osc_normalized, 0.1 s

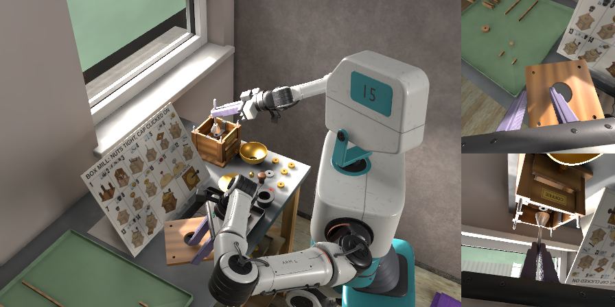R 539 -374 174, 90 -4 -43, 5 100 0, 7. L 443 186 111, 46 18 -87, 41 -91 3, 52. Base. Camera 131 1010 1215, 19 -74 -65, -97 -25 0

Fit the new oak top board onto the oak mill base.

[-0.004, -0.002, -0.014, 0.002, -0.006, 0.000, 1.00, 0.000, 0.000, 0.000, 0.000, 0.000, 0.000, 0.34, 0.000, 0.000, 0.000]
